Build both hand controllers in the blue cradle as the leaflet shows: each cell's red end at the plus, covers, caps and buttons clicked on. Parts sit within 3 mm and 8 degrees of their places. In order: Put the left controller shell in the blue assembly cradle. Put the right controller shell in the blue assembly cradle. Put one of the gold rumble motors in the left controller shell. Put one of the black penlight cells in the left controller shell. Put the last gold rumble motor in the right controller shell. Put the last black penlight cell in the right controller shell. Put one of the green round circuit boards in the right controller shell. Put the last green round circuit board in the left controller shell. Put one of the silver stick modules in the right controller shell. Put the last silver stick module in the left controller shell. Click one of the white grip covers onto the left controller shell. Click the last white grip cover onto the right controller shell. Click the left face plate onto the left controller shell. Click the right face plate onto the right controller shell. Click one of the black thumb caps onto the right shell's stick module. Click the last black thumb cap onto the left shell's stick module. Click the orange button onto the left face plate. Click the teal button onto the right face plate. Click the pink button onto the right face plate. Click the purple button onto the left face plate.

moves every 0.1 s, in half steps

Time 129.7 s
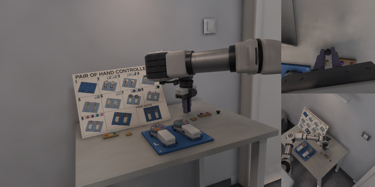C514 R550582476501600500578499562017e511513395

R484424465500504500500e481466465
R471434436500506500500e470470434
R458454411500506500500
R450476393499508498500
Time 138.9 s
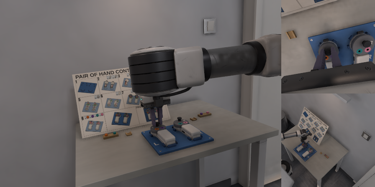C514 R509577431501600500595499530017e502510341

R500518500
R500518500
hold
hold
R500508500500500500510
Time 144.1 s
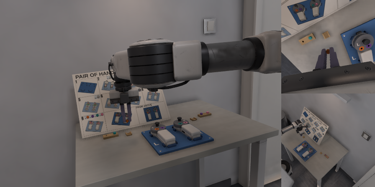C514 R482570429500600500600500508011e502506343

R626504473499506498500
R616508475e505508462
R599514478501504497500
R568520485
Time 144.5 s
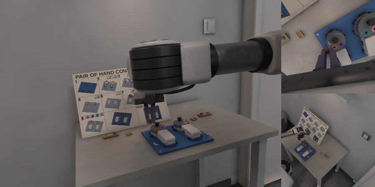C514 R504572424501600500600499505011e503507335

R540520492
R517514497
hold
R500502500
hold
R500502500
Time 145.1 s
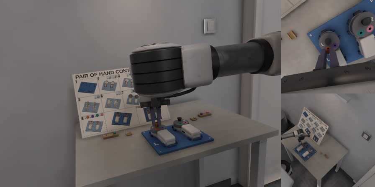C514 R508574424501600500600499505011e504508334

R500510500
R500518500
R500520500
R500516500
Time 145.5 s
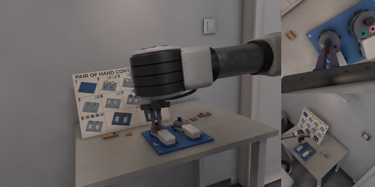C514 R508577424501600500600499505011e504510334

R500514500
R498514501
hold
R500514500
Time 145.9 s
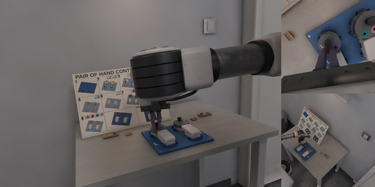C514 R508578424501600500600499505011e504510334

hold
hold
R498508501500500500510
R498502501500500500506
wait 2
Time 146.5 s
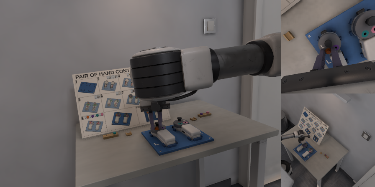C514 R507578424501600500600499505021e504510334

R500500500
hold
hold
hold
R498484501
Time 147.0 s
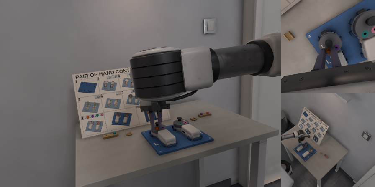C514 R507578424501600500600499505017e504510334

R492468502
R468464510
R440470520500496500503
R406482531498492501500
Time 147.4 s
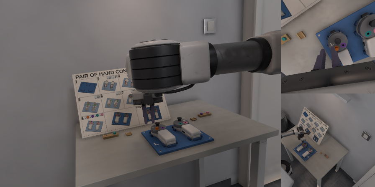C514 R499571427501600500600499506017e503507335

R383492538498492501500
R370500543500492500500
R370510543501492502500
R387528537501492502500
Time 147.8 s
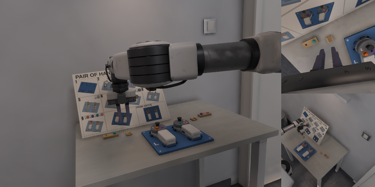C514 R472572435501600499599499512020e502507348

R411546530501494502500
R448552517
R476544507
R494526501
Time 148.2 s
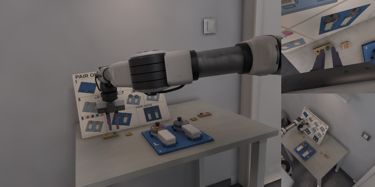C514 R463581438501600500599499514020e502512357

R498510501
hold
hold
R500514500
R499526498498498501500
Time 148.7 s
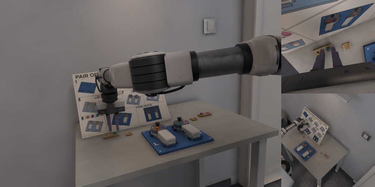C514 R463582438500600500599500514020e502513357

R500524500
R500510500
hold
R499500498500500500480
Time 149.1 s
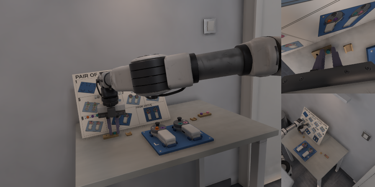C514 R463585438500600499599500515020e502514358

hold
hold
hold
hold
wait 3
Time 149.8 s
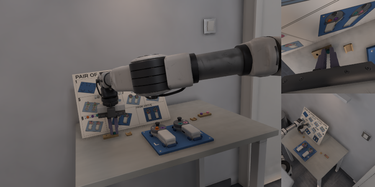C514 R463586438500600499599500515011e502514358

R500486500
R503470501
R515448498e497480488
R533438497500502500500
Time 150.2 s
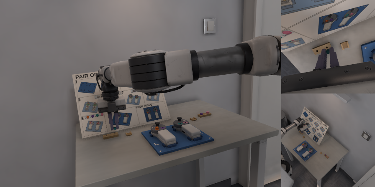C514 R465578438500600499599500515011e501511357

R569440494
R600450491500504500500
R621470488499506498500
R628486488499506498500
